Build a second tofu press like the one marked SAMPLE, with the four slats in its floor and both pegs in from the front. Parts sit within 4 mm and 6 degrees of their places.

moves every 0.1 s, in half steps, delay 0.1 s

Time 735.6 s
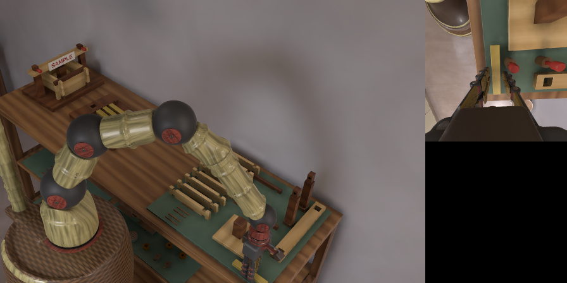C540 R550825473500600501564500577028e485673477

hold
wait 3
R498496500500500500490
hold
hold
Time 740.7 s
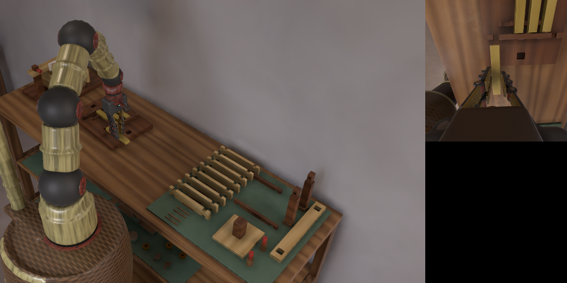C540 R417810629501600499568500573021e412664555

R435494589
R434496585502502502500
R438500583
R443506576
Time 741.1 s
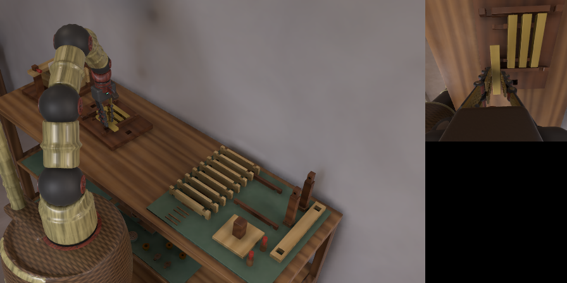C540 R403810648501600499569500572021e405673566

R457516556
R472520536
R488512516
hold
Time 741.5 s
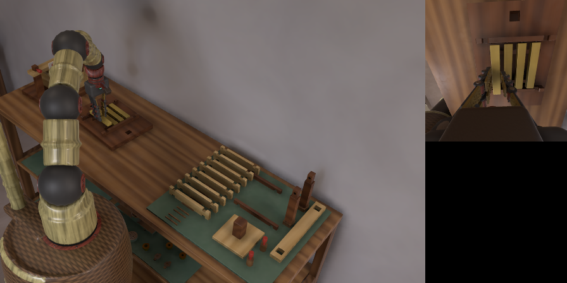C540 R394814660501600499569500572021e400682574

R501496496
hold
hold
hold
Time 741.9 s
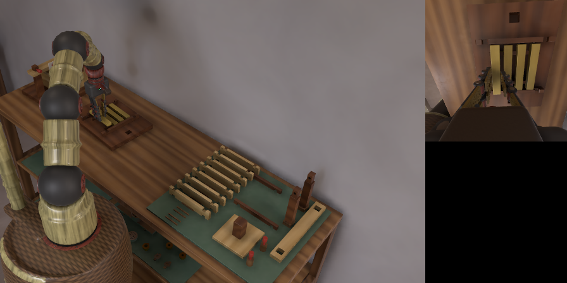C540 R395814660500600500569500572021e400683574

R501496496
R503496496
hold
hold
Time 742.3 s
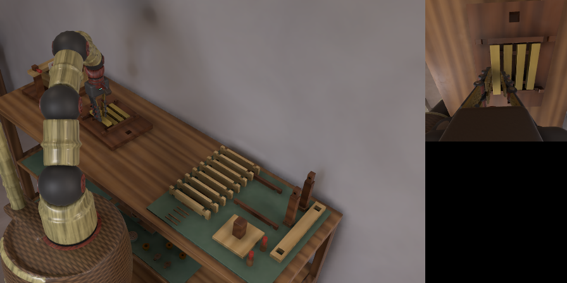C540 R395815660500600500569500572021e400683574

hold
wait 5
R499500496
R499504496
R499508496
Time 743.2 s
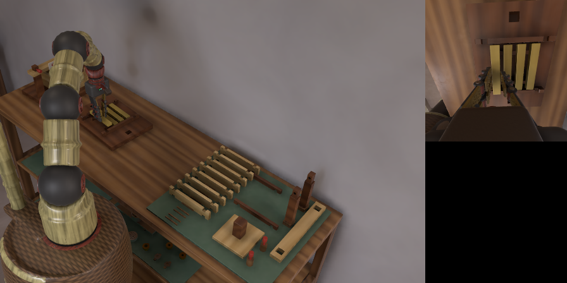C540 R395815660500600500569500572021e400683574

R500508498
R500508498
R500508498
R500506498
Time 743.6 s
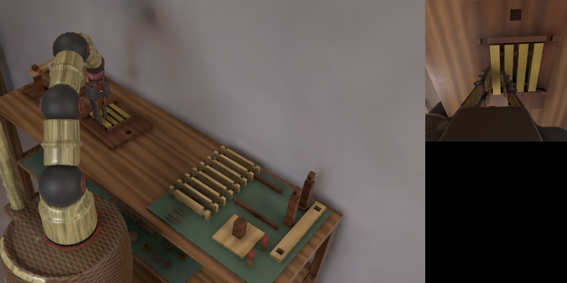C540 R395818660500600500569500572021e400685575

R499504496
hold
hold
hold
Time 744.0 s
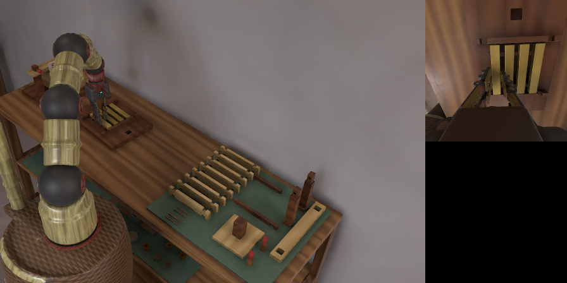C540 R395819660500600500569500572021e400685576

R502498498498500500510
R502498498500500498505
R502498498500500498500
R499498496
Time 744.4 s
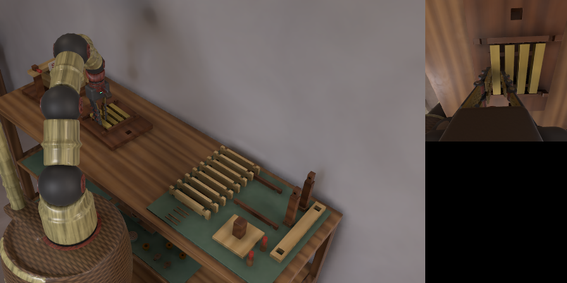C540 R395819660500600500569500572021e400686576

hold
hold
R505484493
R515460488
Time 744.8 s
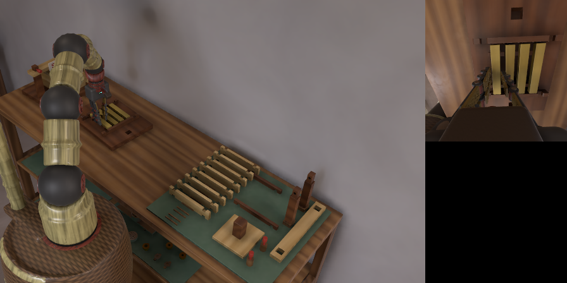C540 R395819660501600500569500572026e400686576

R537446473
R564454451
R583472439
R590484434500498500500
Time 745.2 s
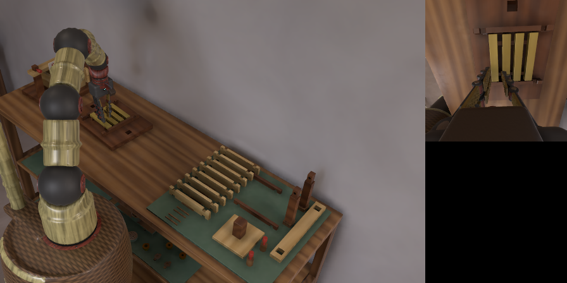C540 R402811654501600500569499572026e404677570

R591490436
R590492434498498500500
R589492436
R590492434500498498500
